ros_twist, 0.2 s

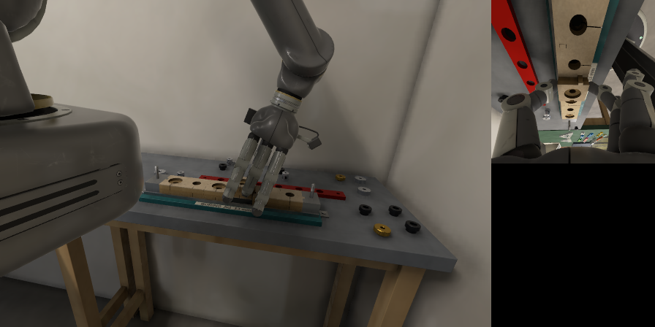R 438 -71 60, -15 29 -95, -95 -32 5, 49, tips 0 -38 175, 30 102 174, 0 35 178, -30 95 176. Base. Camera 15 -262 268, 85 41 -33, 45 -89 5

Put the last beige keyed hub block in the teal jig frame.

twist: {linear: {x: -0.002, y: 0.001, z: -0.037}, angular: {x: 0.00, y: 0.00, z: 0.00}}
gripper: {position: 0.035}
thumb: {thumb_x: 0.000, thumb_y: 0.000, thumb_z: 0.000}
index: {index_x: 0.000, index_y: 0.000, index_z: 0.000}
middle: {middle_x: 0.000, middle_y: 0.000, middle_z: 0.000}
ring: {ring_x: 0.000, ring_y: 0.000, ring_z: 0.000}
cmd_vel: {linear: {x: 0.000, y: 0.000}, angular: {z: 0.00}}
